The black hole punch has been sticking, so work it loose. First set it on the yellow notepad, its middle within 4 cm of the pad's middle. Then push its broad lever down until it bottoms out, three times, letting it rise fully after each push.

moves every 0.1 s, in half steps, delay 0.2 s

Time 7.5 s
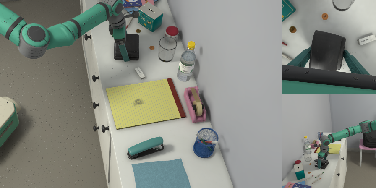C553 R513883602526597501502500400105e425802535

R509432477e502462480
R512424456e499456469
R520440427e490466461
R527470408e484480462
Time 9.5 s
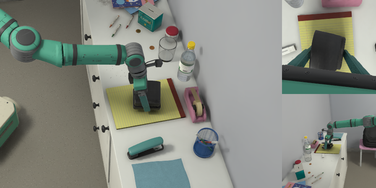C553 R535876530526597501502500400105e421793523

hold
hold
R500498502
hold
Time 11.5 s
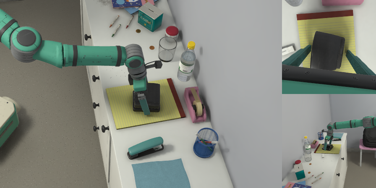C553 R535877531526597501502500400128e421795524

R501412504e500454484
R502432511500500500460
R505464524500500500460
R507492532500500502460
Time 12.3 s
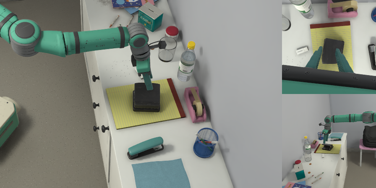C553 R537858537525597501502500400033e423784521

R500500498500500500500
hold
hold
R502520500
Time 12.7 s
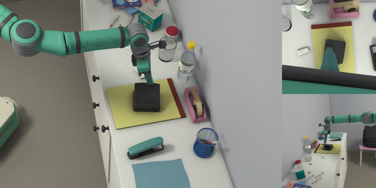C553 R537859538526597501502500400000e423785522

R505542503
R505550507
R504546509e505516515
R505548507
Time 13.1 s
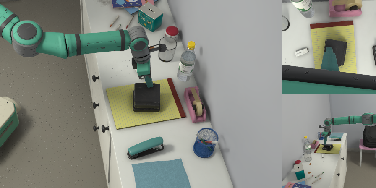C553 R537864539526597501502500400000e423788524

R503546503
R504540501
hold
hold
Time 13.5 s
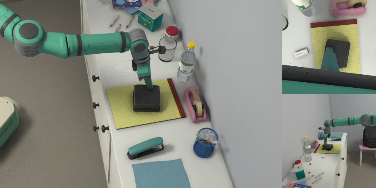C553 R538868540526597501502501400000e424789526

R503514497
R502492492
R500474490
R499466494
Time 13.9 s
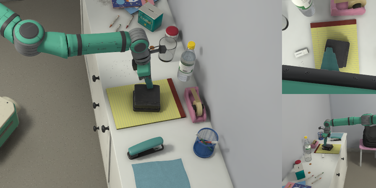C553 R538866540525597501502500400000e424789526

R498472500
R500484498
R500512498
R502534502e503510507
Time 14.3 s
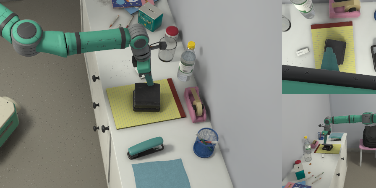C553 R537860538526597501502500400000e423786523

R501544506
R502544509
R503550507
R503546503
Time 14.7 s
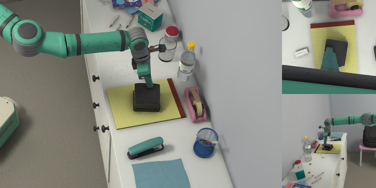C553 R537866540526597501502501400000e424788524

R504538499
R504534499
hold
hold
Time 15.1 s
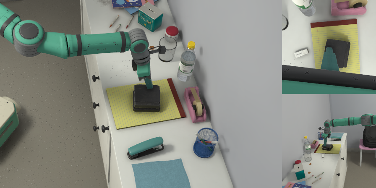C553 R537868540525597501502500400000e424790526

R503514495
R502492490
R500474490
R500466492e495478485
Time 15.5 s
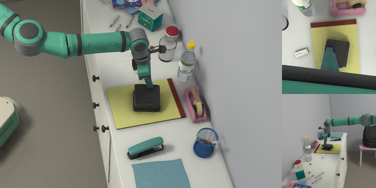C553 R538866540525597501502500400000e424789526

R500472498
R500484498
R500510500
R502532500
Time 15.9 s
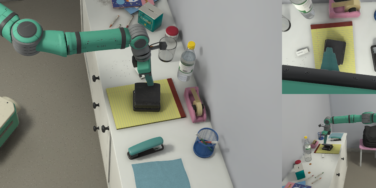C553 R538861538526597501502500400000e424785523

R503544507
R502546509
R503548505
R503546503
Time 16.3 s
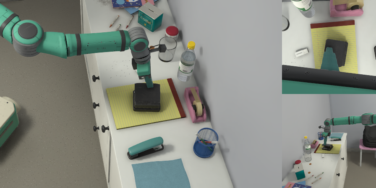C553 R538865539526597501502501400000e424788524

R504540499
hold
hold
R501514494
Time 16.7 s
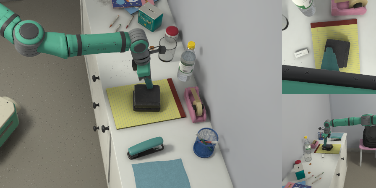C553 R538868540525597501502501400000e424790526

R500490490
R500466490e495478485
R498446491498500500540
R492424498498500500540
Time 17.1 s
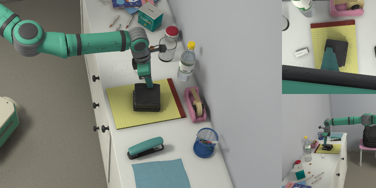C553 R538864539526597501502501400000e424789525

R486410497500500498540
R484414498500500500540e488458471
R488428499500500500540e492458480
R492448500500500500540
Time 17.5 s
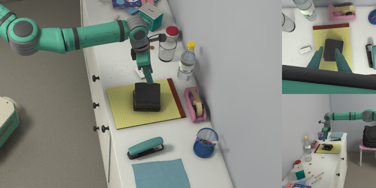C553 R535848538526596500502500400057e422781520

R493466496502500500540
R498484502502498502517
R500494500
R500500502500500500500
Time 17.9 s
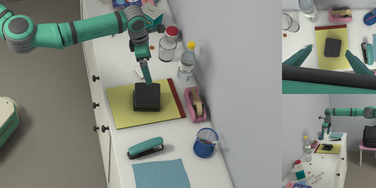C553 R534838538526597501502500400128e421775516

hold
hold
hold
hold
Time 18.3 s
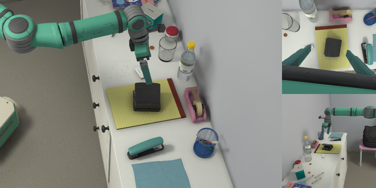C553 R533838538526597501503500400128e421775516

hold
hold
hold
hold
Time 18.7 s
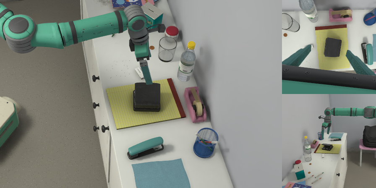C553 R534838538526597501503500400128e421775516

hold
hold
hold
hold
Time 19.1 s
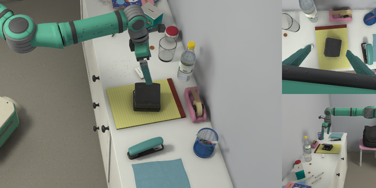C553 R534838538526597501503500400128e421775516

hold
hold
hold
hold
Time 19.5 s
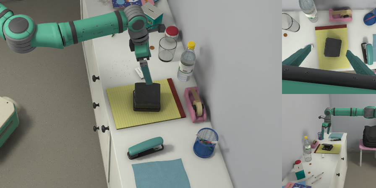C553 R534838538526597501503500400128e421775516

done
